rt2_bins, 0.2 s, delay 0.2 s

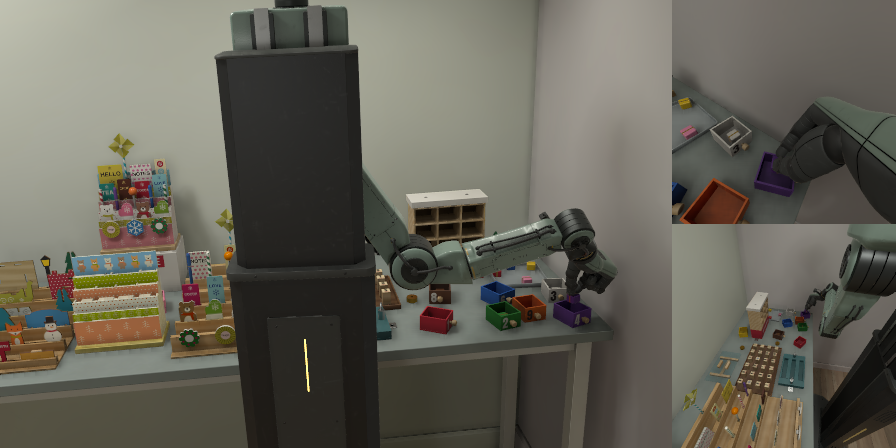R 229 -621 85, 38 19 -91, 33 -94 -5, 0, tips 19 46 149, 23 66 150, 8 53 80, -13 50 71. Base. Camera -1219 -98 781, 94 3 -33, 1 -100 -5

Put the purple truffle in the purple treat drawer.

0 128 130 111 128 128 130 255 128 128 128 128 128 128 128 128 128 128 128 128 128 128 128
